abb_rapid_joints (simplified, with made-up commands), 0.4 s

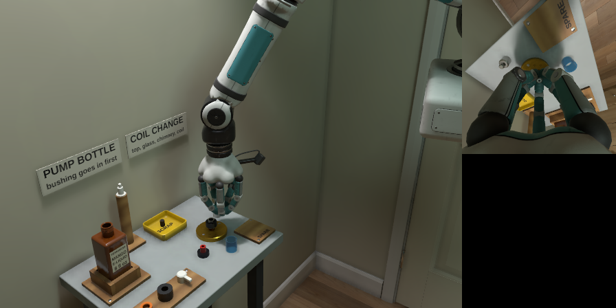R joints -22 59 91 0 30 -55, 577 212 75, 0 0 -100, 22 98 0, 7, tips 0 -10 147, 10 -3 147, 7 10 147, -7 10 147, -11 -3 147. Torso joints 845. Camera 169 1004 641, 39 -82 -43, -91 -42 -3
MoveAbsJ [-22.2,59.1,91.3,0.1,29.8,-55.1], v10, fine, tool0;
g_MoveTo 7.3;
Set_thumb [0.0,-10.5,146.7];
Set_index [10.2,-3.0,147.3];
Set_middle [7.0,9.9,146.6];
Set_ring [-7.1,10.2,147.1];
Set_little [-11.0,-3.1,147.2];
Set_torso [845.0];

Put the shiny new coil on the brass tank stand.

MoveAbsJ [-22.0,63.2,83.8,0.5,32.9,-67.4], v80, fine, tool0;
g_MoveTo 0.0;
Set_thumb [0.0,-1.4,141.8];
Set_index [-3.3,1.0,139.5];
Set_middle [-0.2,-0.2,139.7];
Set_ring [1.1,-1.5,139.4];
Set_little [3.4,1.4,139.0];
